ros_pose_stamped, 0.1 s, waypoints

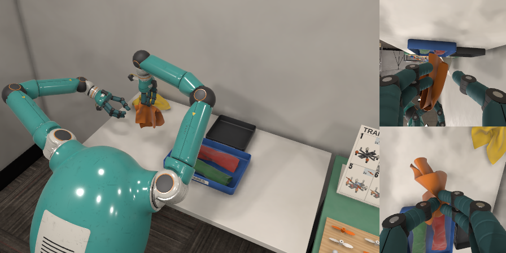R 481 64 235, 21 0 -98, 98 5 21, 0, tips 0 -13 145, 12 1 146, -12 3 146. L 488 204 130, 8 -93 -37, 100 8 1, 28, tips 0 23 146, 12 -22 146, -12 -22 146. Base. Camera -632 -590 1163, 71 29 -64, 42 -91 5
right_pose: {position: {x: 0.4808, y: 0.0636, z: 0.2350}, orientation: {x: 0.687, y: 0.719, z: 0.072, w: 0.077}}
right_gripper: {position: 0.0000}
right_thumb: {thumb_x: 0.0000, thumb_y: -0.0129, thumb_z: 0.1446}
right_index: {index_x: 0.0115, index_y: 0.0014, index_z: 0.1456}
right_middle: {middle_x: -0.0115, middle_y: 0.0026, middle_z: 0.1462}
left_pose: {position: {x: 0.4878, y: 0.2042, z: 0.1296}, orientation: {x: 0.562, y: 0.608, z: -0.377, w: 0.415}}
left_gripper: {position: 0.0277}
left_thumb: {thumb_x: 0.0000, thumb_y: 0.0228, thumb_z: 0.1459}
left_index: {index_x: 0.0115, index_y: -0.0221, index_z: 0.1464}
left_middle: {middle_x: -0.0115, middle_y: -0.0221, middle_z: 0.1463}
base: {forward: 0.0000, left: 0.0000, turn_left: 0.000}

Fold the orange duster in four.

right_pose: {position: {x: 0.4806, y: 0.0637, z: 0.2356}, orientation: {x: 0.738, y: 0.667, z: 0.077, w: 0.071}}
right_thumb: {thumb_x: 0.0000, thumb_y: 0.0117, thumb_z: 0.1312}
right_index: {index_x: 0.0115, index_y: -0.0162, index_z: 0.1358}
right_middle: {middle_x: -0.0115, middle_y: -0.0174, middle_z: 0.1350}
left_pose: {position: {x: 0.4825, y: 0.1901, z: 0.1280}, orientation: {x: 0.521, y: 0.648, z: -0.345, w: 0.435}}
left_gripper: {position: 0.0273}
left_index: {index_x: 0.0115, index_y: -0.0213, index_z: 0.1466}
left_middle: {middle_x: -0.0115, middle_y: -0.0222, middle_z: 0.1462}
base: {forward: 0.0005, left: -0.0008, turn_left: 0.000}
